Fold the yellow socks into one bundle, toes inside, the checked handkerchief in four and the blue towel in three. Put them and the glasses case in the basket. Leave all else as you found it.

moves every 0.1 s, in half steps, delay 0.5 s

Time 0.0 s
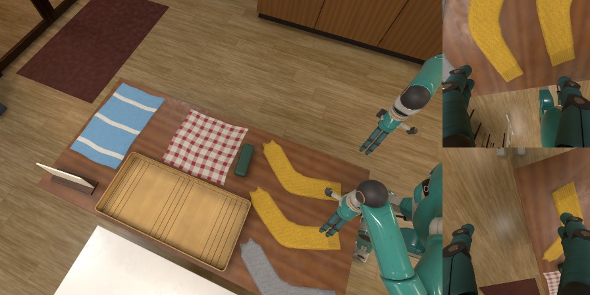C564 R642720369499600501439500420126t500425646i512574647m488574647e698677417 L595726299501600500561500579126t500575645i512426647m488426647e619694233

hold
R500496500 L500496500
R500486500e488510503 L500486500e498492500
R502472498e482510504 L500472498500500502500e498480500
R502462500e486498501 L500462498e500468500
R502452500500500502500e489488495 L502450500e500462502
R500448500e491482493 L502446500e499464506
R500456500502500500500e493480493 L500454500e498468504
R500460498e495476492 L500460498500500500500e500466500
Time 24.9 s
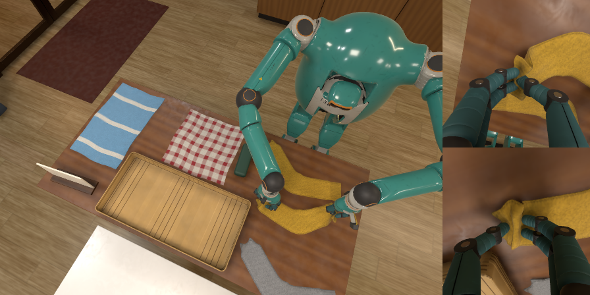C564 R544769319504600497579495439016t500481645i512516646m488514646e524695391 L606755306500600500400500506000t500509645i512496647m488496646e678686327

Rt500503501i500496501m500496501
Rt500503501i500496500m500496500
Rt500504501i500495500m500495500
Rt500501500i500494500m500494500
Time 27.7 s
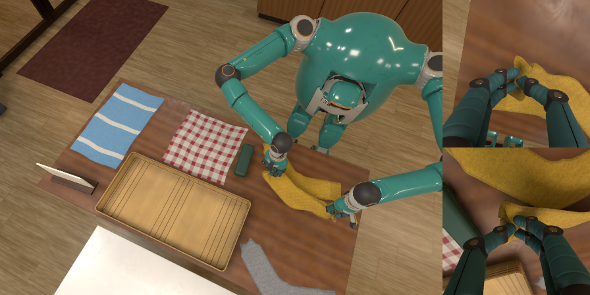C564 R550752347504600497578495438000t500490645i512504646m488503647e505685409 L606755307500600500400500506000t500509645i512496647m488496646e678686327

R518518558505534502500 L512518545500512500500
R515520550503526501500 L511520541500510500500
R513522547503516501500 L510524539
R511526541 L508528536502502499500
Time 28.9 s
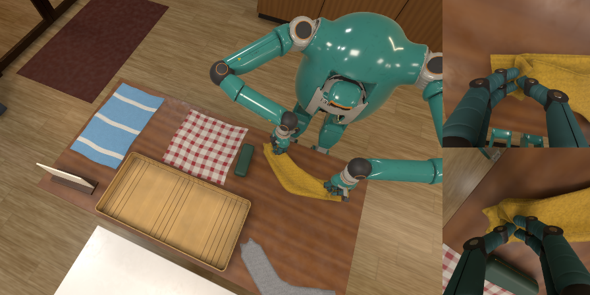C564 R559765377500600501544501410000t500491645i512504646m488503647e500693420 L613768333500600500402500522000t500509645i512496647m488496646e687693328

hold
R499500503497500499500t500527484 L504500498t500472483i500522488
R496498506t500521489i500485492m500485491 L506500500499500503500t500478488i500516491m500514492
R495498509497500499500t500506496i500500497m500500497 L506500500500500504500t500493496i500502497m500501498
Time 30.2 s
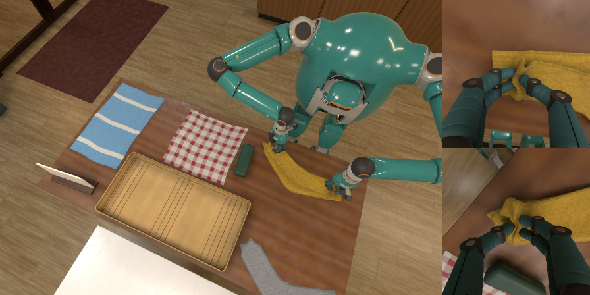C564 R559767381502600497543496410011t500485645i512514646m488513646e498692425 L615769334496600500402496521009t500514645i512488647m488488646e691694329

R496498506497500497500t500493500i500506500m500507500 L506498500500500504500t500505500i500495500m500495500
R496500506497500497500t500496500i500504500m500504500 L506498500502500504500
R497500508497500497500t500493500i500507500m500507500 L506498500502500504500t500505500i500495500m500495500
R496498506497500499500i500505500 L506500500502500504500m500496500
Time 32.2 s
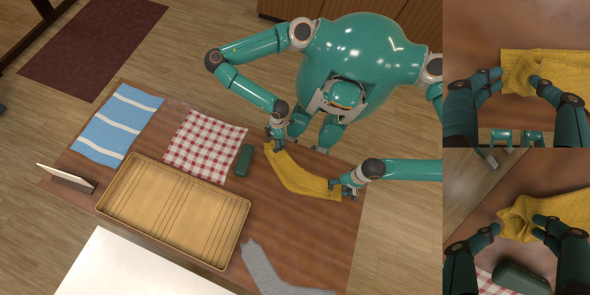C564 R557766385506599490543489410048t500467646i512532646m488532647e495690433 L619768334489599502403489521040t500529646i512472647m488472647e699693330

R501506502 L500510500m500499500
R500506500 L500508500i500499500
R500508500
R499508498
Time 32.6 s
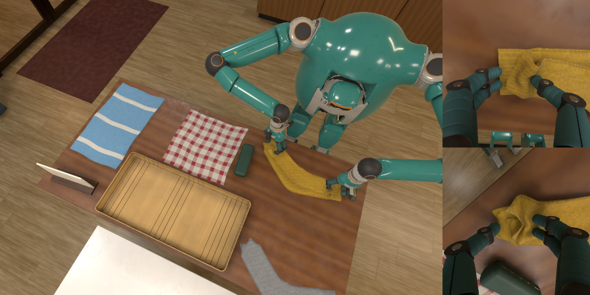C564 R557768383506600493553491416048t500467646i512532646m488532647e496691430 L618770334492600502403491521043t500531646i512471647m488471647e697694330

R499506498t500505500i500495500m500495500 L498506501t500495500i500504501m500504501
R500506496 L496506502
R501504493 Lt500495500
R503504492i500495500m500495500 L494508500t500495500i500505500m500505500
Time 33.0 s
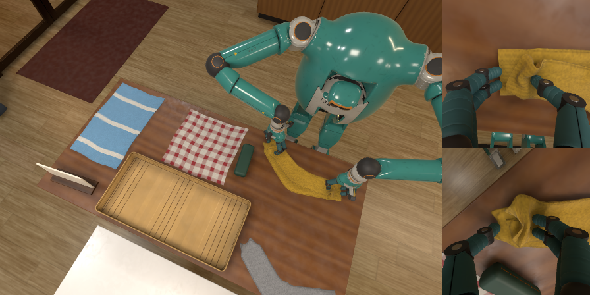C564 R557769383505600493553492416048t500467645i512532646m488532647e496692430 L618771334492600501403492521043t500531646i512471646m488471646e696694330

R503504492t500505500i500496500m500495500 L494506500t500494500i500506500m500505500
R503504492i500496500m500495500 L494506502
R503504492t500505500i500496500m500495500 L496504502t500494500i500505500m500505500
R503504492t500505500i500496500m500495500 L496506502t500494500i500505500m500504500
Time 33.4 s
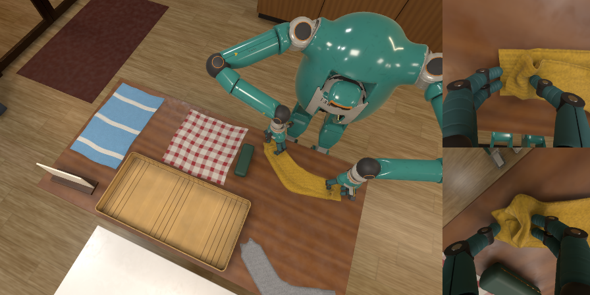C564 R557769383504600494553493416045t500467645i512529646m488530647e496693429 L618771334492600501403492521039t500528646i512473647m488472646e696695330

R503504492i500496500m500495500 L496506500t500494500i500505500m500504500
R504504494t500505500i500496500m500495500 Lt500494499i500505500m500504500
R504504494t500505500i500496500m500495500 L498506501t500494499i500505500m500504500
R503504492i500496500m500495500 L498508501t500494500i500505500m500504501
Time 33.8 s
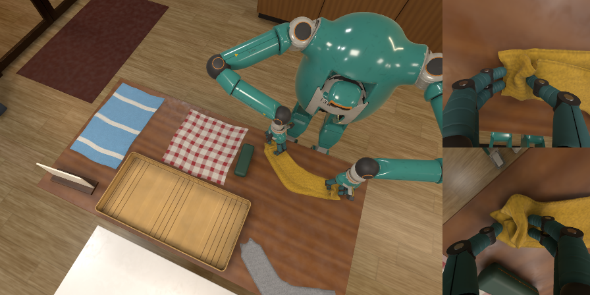C564 R558769382504600494553492416037t500471645i512525646m488525647e497693428 L617771335492600502403492522029t500523646i512478647m488476646e695695329

R503504492t500505500i500496500m500495500 L498506501t500495500i500505500m500504500
R504504494t500505500i500497501m500495500 L498508501t500501500i500505500m500505500
R504506494i500497501m500496500 L498508501t500501500i500506500m500506500
R504504494t500505500i500497501m500496500 L498508501i500506500
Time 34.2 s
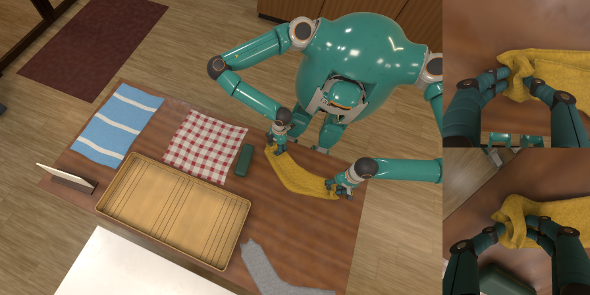C564 R559769381504600493553492416028t500475645i512520646m488520646e497693427 L616771335492600502403491522019t500518646i512483647m488480646e694695329

R502504495t500505500i500496500m500496500 Lt500501500i500506500m500505500
R502506495i500496500m500496500 Li500507499m500506500
Rt500505500i500496501m500496501 Li500507499m500506500
R499504498t500505500 Li500507499m500506500
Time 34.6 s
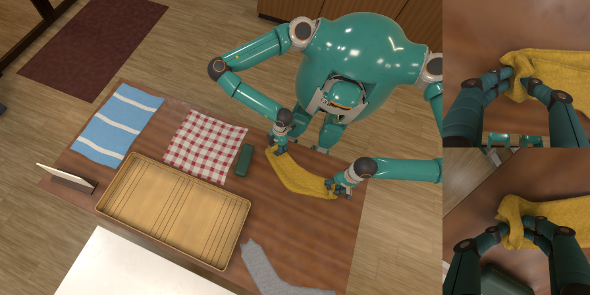C564 R559769379504600493553492416018t500480645i512515646m488515646e498694426 L615771335491600502403491521011t500515646i512488647m488484647e694695329

Rt500505500i500496501m500496501 Li500507499m500506499
Rt500506500i500495500m500495500 Li500502499m500507499
Rt500507500i500494500m500495500 Lt500499500m500507499
Rt500503499i500498499m500498499 Li500503498m500504499
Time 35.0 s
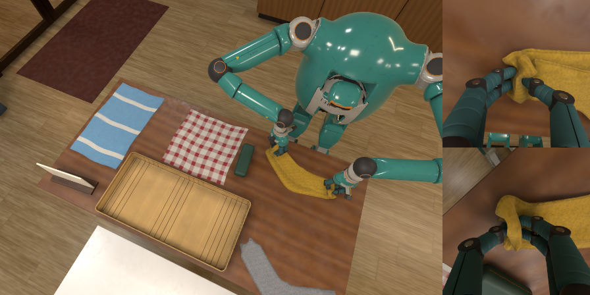C564 R560769378505600493553492416008t500485645i512510646m488510646e498694425 L615771335492600502403491521009t500516645i512492648m488489647e693695329

Rt500514493i500489495m500490495 Lt500488495i500512495m500508495
Rt500525487i500481491m500481491 Lt500478490i500519491m500516491
Rt500532481i500475487m500475487 Lt500471485i500525487m500522488
Lm500520489
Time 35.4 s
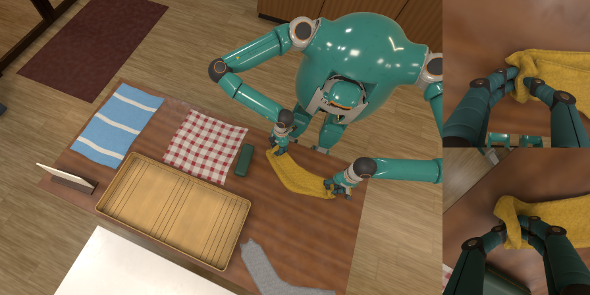C564 R560769378505600493553491416003t500487647i512507647m488507647e498694425 L615771335492600502403491521007t500518646i512495648m488493647e693695329

hold
hold
hold
R498482496 L502504499506504504500
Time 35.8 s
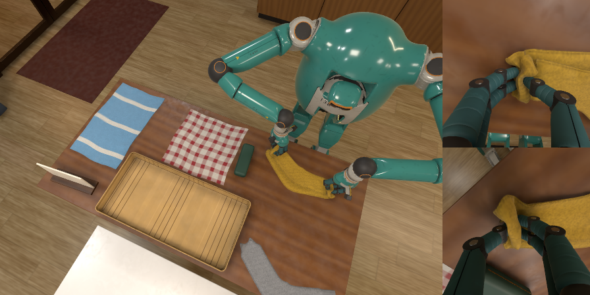C564 R560769378505600493553491416001t500488646i512507647m488507647e498694425 L615771335491600502403491521004t500517645i512496647m488496646e693695329

R500458489 L502504499512508508500
R502444484 L502502499515510511500
R503446486 L502500499514510512500i500522487
R501466491 L502500499509506507500
R501488497
hold
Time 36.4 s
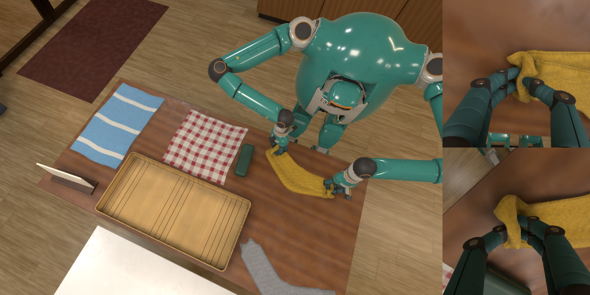C564 R560768378505600493553492416000t500488646i512506647m488506647e498693424 L615771335490599503403490522002t500516645i512497647m488498646e694695329

hold
hold
hold
L501504502
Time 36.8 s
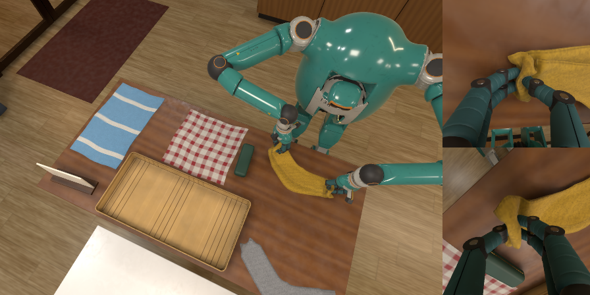C564 R561757375505600493553492416000t500488646i512506647m488506647e498688423 L615770335484598512406481527001t500516645i512498646m488498645e698696330

hold
L501504502
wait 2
R506492489504494505500 L503504501503504507500
R517482478510488509500 L504504500505510513500
R525474468514482513500 L506504500510514519500
R529472462517478515500 L506506500512518523500
R533478456518476516500 L507504497513520525500
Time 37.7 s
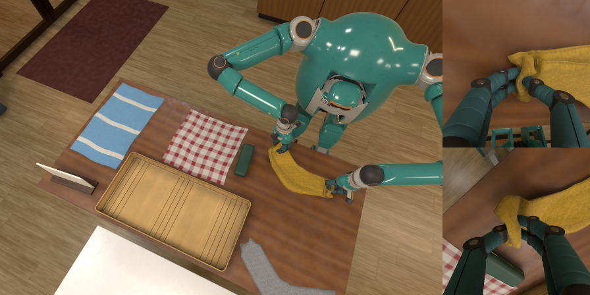C564 R561757375505600493553492416000t500488646i512506647m488506647e498688422 L615770335484598513406481527001t500516645i512498646m488498645e698696330

R538486456519476518500 L506504498511518526500
R546502455519480520500 L506504498509514522500
R550516453520482522500 L504504498506510515500
R547528456519484520500 L502502499503506507500
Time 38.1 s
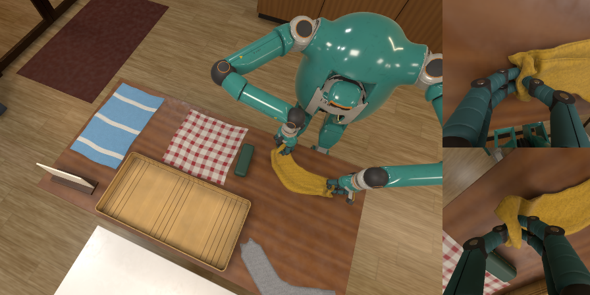C564 R563754371499600499560500420000t500488646i512506647m488506647e503687413 L615770335477596518409472531000t500516645i512498646m488498645e702697332

R541536463518486516500
R533544471513492514500
R526548478507498512500
R518542486506500508500
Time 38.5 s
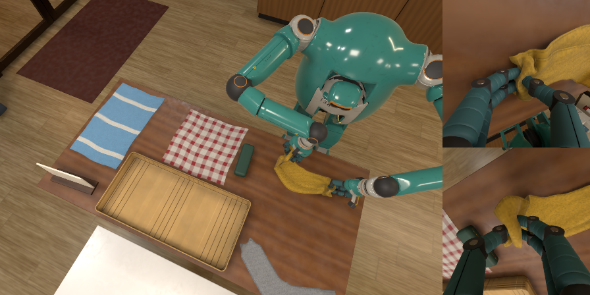C564 R571751362485598512571519432000t500488646i512505647m488505646e517685395 L616771335463589528420454539000t500516645i512499646m488499645e709700335

R512532493502500506500e531512491
R505516496
R501504497500500500500
hold
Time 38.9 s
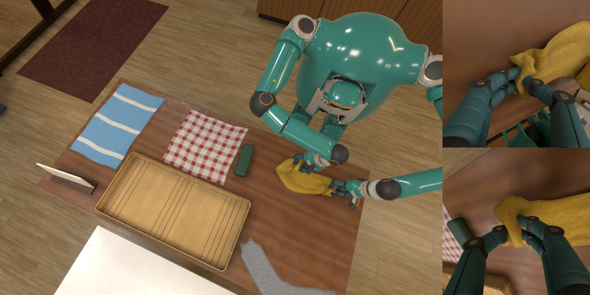C564 R580758354471593523573537443000t500488647i512505647m488505646e537690382 L616771335461587530423451540000t500516645i512499646m488499645e710701335

L500502500
Rt500531482m500478488
R504500498t500524487i500484492m500484492
R508502494t500511495i500496497m500496497
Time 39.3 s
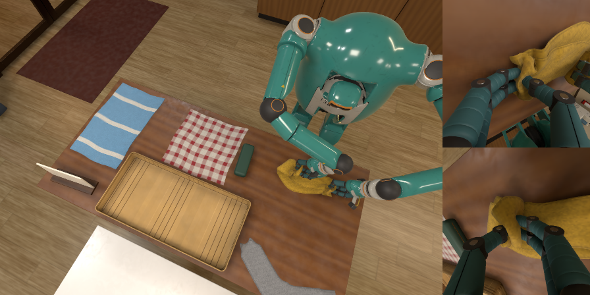C564 R582764352467591526571542444000t500488647i512505647m488505646e544693380 L616770335461587530423451540000t500516645i512499646m488499645e710701335

R511500491t500494499i500512500m500512500
R514498487t500500499i500506500m500506500
R518494486t500490499i500514499m500514500
R520490485i500510500
R518476486496500495500t500493500i500507500m500507500
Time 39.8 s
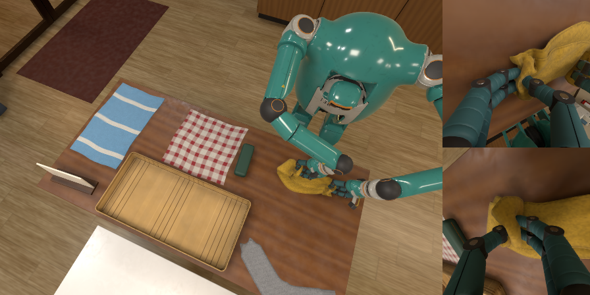C564 R583765352467591526571542444000t500488647i512505647m488505646e544693380 L616771335461587530423451540000t500516645i512499646m488499645e710701335

R512462488492500490500
R499444498486500482500
R483434511484498477500t500499500
R457438527484494477500
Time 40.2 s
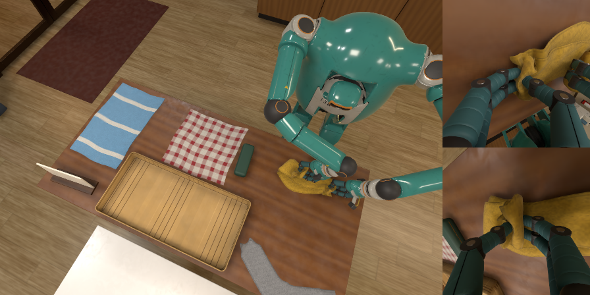C564 R586764349467591526571542444010t500486645i512513647m488513646e548693378 L616771335461587530423451540000t500516645i512499646m488499645e710701335

R436452538488490481500t500499500i500501500m500501500e393470554
R422470546494486485500e399476564
R415482551496484491500t500499500i500502500m500502500
R411486553497482493500i500501500
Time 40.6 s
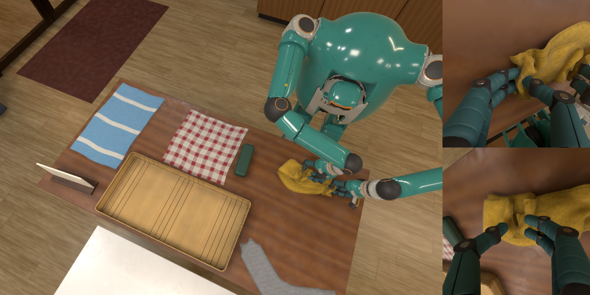C564 R589756347474594521574533442024t500479645i512520646m488520646e545689379 L616771335461587530423451540000t500516645i512499646m488499645e710701335

R411490553499482492500t500498500i500501500m500502500 L498500501
R411488552499484492500i500501500 L496488500495502493500
R411488553497484493500 L492472501487502486500
R410488553497484493500i500501500 L483456505483504479500
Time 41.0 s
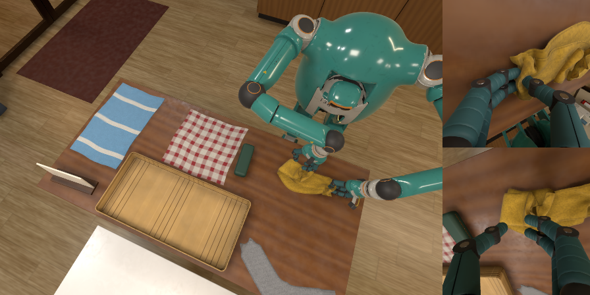C564 R577746354487599510582516445025t500478645i512521646m488520646e523683390 L616771335461587530423451540000t500516645i512499646m488499645e710701335

R410490553496484491500t500499500i500502500m500501500 L477450507478504474500
R411490553496482491500 L465446510475504471500
R414488549497484493500i500501500e473460611 L454446515475506471500
R428490541498486494500 L441446520477506471500
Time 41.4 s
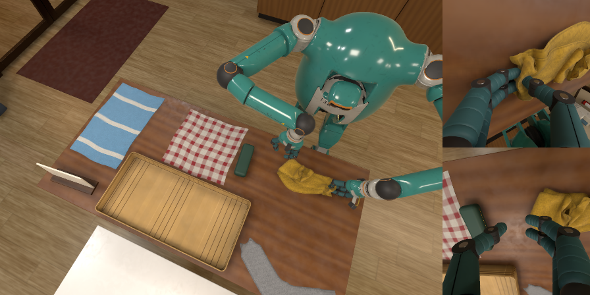C564 R558743366492599506589510456028t500477645i512522647m488522646e505680409 L616770335463588530422453541000t500516645i512499646m488499645e709700335

R450494530498490496500 L432450524477506471500
R474498515 L426462529477506471500
R491498504500498500500 L423474533478506473500
L418494541479508472500
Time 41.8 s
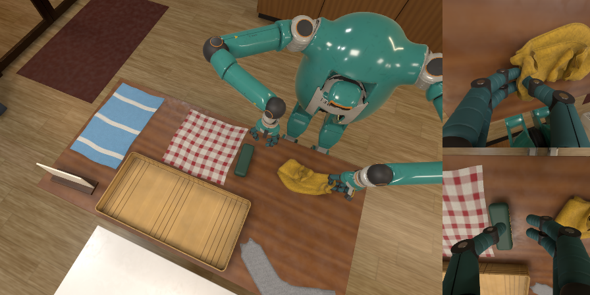C564 R539741377497600502594503467030t500476645i512523647m488523646e494674434 L612760336480597516417474549000t500515645i512499646m488499645e698692330

L414512547479508472500
L418532548480508474500
L430542540483508475500
L448550531486504482500
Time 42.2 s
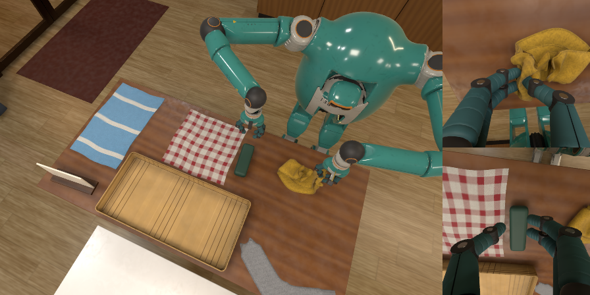C564 R528739384500600500597500474031t500475645i512524647m488523646e492669448 L598750341502600499417502556000t500515644i512499646m488499645e671683327

L465550521489502489500
L480544515492500492500
L487532510496500495500
L492518506
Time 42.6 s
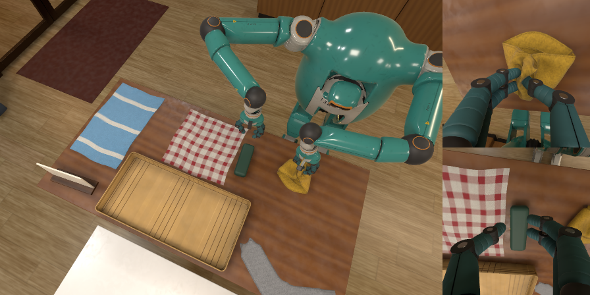C564 R527739384500600500597500475031t500475645i512524647m488523646e492669448 L582752350522596483423527558000t500514644i512499646m488499645e640682338

hold
hold
hold
hold
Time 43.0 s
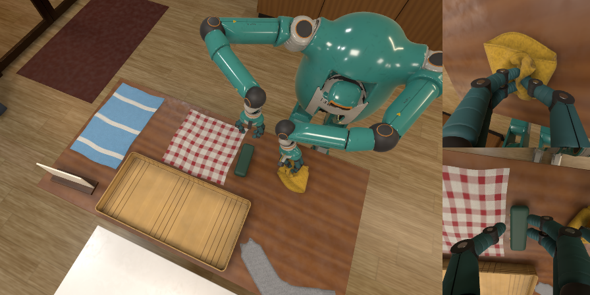C564 R527739384500600500597500475031t500475645i512524647m488523646e492669448 L574762355532591475428541557000t500514644i512499646m488498645e625688350

hold
L499498498
hold
hold
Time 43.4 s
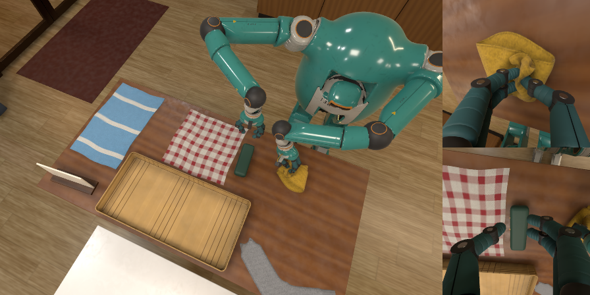C564 R527739384500600500597500475031t500475645i512524647m488523646e492669448 L573764356533591474429542556000t500514644i512499646m488498645e623689352

hold
L497502503t500477489i500518490m500516491
L493502505t500486494i500506495m500505496
L490502508t500501500i500488500m500488500
L488502512t500501501i500488500m500489501
L481500517505500507500t500509502i500482501m500482501
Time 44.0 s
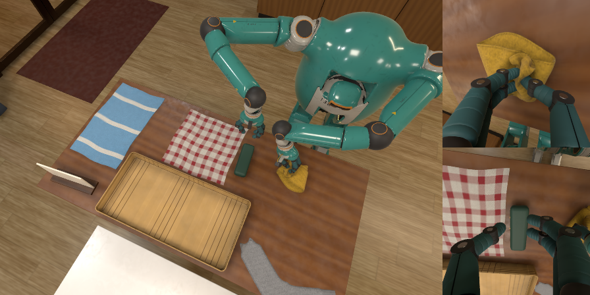C564 R527739384500600500597500475031t500475645i512524647m488523646e492669448 L573764356532591474429541556000t500514644i512499646m488498645e623689352

L474494520511500515500t500510502
L471484523516500522500t500507501i500492501m500492501
L472470521519500525500t500502500i500498500m500498500
L487442501522500527500m500501500
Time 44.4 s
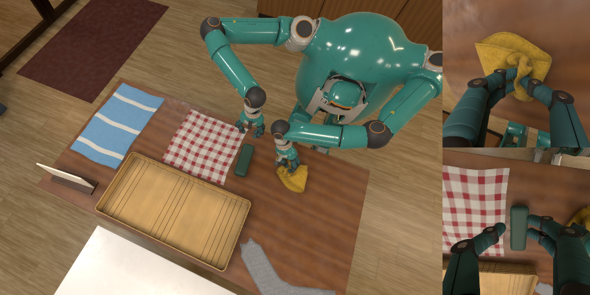C564 R527739384500600500597500475031t500475645i512524647m488523646e492669448 L571764357533591474429541556003t500513644i512493646m488493645e622689353

R504502498 L503420475523500529500t500500499m500501500
R527506493500502500500 L513440438516492522500
R554510488500504500500 L518476410508486510500t500502500i500499500m500499500
R577516483500504500500 L519502395504482505500
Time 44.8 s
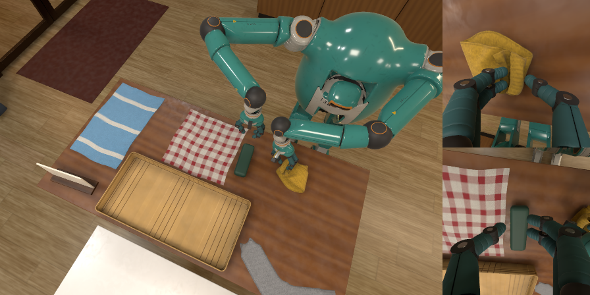C564 R527739384500600500597500475031t500475645i512524647m488523646e492669448 L565762362522596483424528559026t500522646i512479647m488479647e623689353

R595518477500504500500 L517510391502482504500i500498500m500498500
R605520475500504500500 L517514391502484504500
R605520475500506500500 L518514393502484504500t500502500i500498500m500498500
R605522475500506500500e542532400 L518514393502484504500
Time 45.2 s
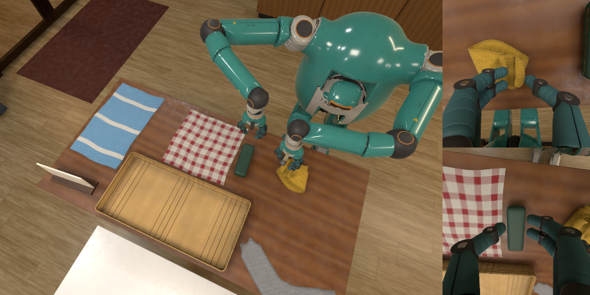C564 R531740383500600500596500474031t500475645i512524647m488523646e492670447 L565750354505600496419506559025t500522645i512479647m488479647e635683342

R603522476500506500500 L516514398502484504500
R603520476500506500500 L513510417501488502500i500499500m500499500
R603520476 L509508440499492503500
R605520475499504498500 L504504468498496501500
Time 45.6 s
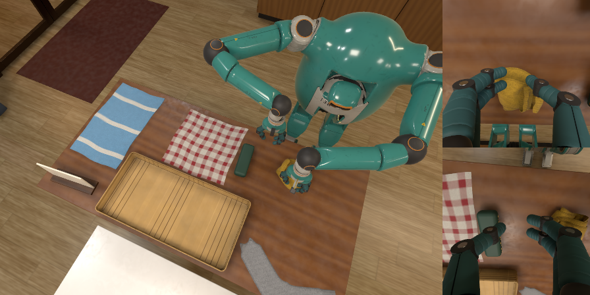C564 R551744378500600500596500471031t500475645i512524647m488523646e495677430 L568752330503600499412503548028t500523645i512478647m488478647e641684337

R601518477499506498500
R582516483
R557512487500502500500
R532506493
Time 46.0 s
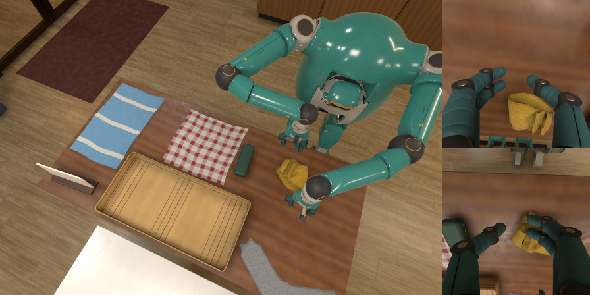C564 R574748373500600500594500466031t500475645i512524647m488523646e506684408 L572755311501600501408501539031t500525645i512476647m488477647e640686338

hold
hold
hold
hold
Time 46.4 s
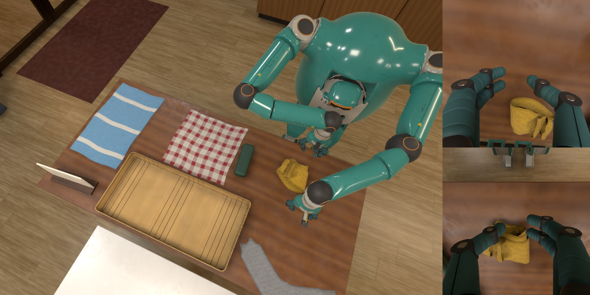C564 R593752368500600500593500464031t500475645i512524647m488523646e521690393 L572755308501600500407501538032t500525645i512476647m488476647e639686339

B500498500
B500494500
B499491500
B499488499
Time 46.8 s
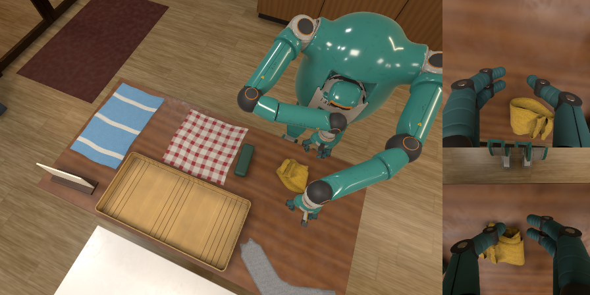C564 R596753367500600500593500463031t500475645i512524647m488523646e525691390 L572755308501600500407501538032t500525645i512476647m488476647e639686339

B499485499
B500482499
B499480499
B499477499
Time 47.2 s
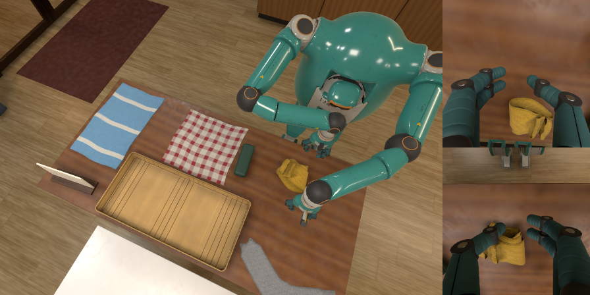C564 R595753368500600500593500463031t500475645i512524647m488523646e524691391 L571755308501600500407501538032t500525645i512476647m488476647e638686339

B499475499
B499473499
B499470499
B499468499
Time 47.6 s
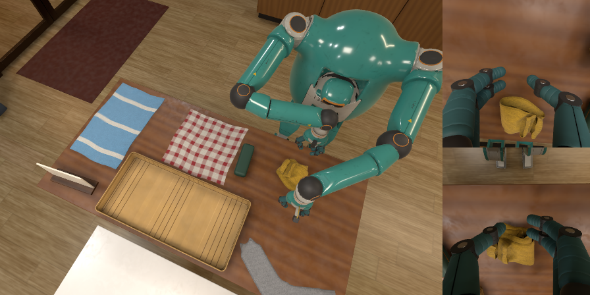C564 R588752371500600500593500463031t500475645i512524647m488523646e518691394 L564755312501600500407501538032t500525645i512476647m488476647e632686342

B498466499
B498465499
B498464499
B498463499
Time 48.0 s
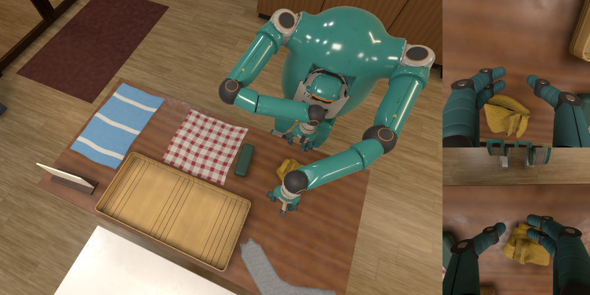C564 R578753376500600500593500463031t500475645i512524647m488523646e508691398 L554755317501600500408501538032t500525645i512476647m488476647e623686347

B498461498
B499460498
B499460499
B498460499
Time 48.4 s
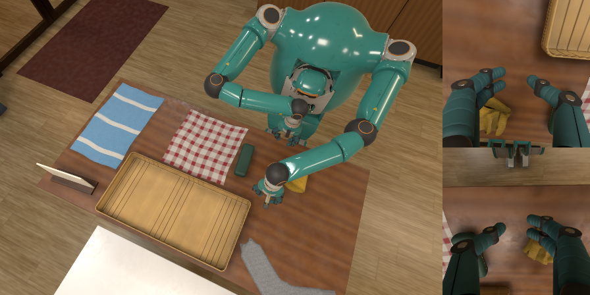C564 R564752383500600500593500462031t500475645i512524647m488523646e495691405 L540755324501600500408501538032t500525645i512476647m488476647e609686353

B498460498
B498460498
B498461499
B498461499
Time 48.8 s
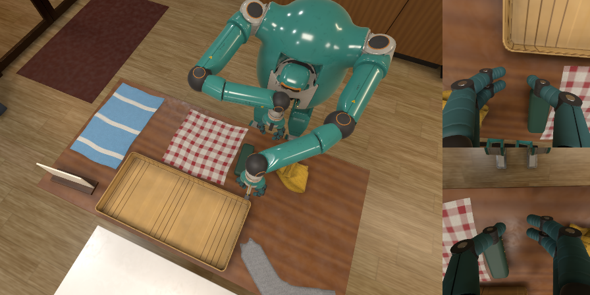C564 R549752390500600500592500462031t500475645i512524647m488523646e480691413 L524755331501600500408501539032t500525645i512476647m488476647e594686360

B499462499
B499463498
B498465498
B498466499
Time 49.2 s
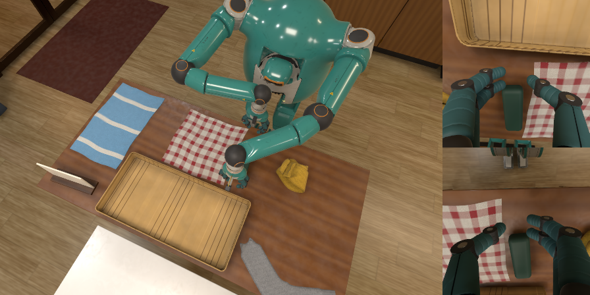C564 R533752398500600500592500462031t500475645i512524647m488523646e464691421 L508755339501600500408501539032t500525645i512476647m488476647e578686368

B498468499
B499470499
B499472499
B499474499
